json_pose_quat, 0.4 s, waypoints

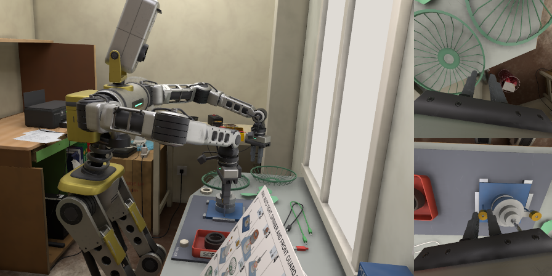R 450 -99 84, 0 0 -100, -31 95 0, 19. L 540 404 73, 0 0 -100, -82 58 0, 28. Base. Camera 544 -1234 579, -14 96 -25, 99 16 4
{"right": {"position": [0.450, -0.099, 0.084], "rotation": [0.000, -0.156, 0.988, 0.001], "gripper": 0.019}, "left": {"position": [0.540, 0.404, 0.073], "rotation": [0.002, -0.460, 0.888, 0.001], "gripper": 0.028}, "base": [0.000, 0.000, 0.000]}

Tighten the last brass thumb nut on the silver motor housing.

{"right": {"position": [0.450, -0.100, 0.084], "rotation": [0.001, 0.320, 0.948, 0.001], "gripper": 0.014}}
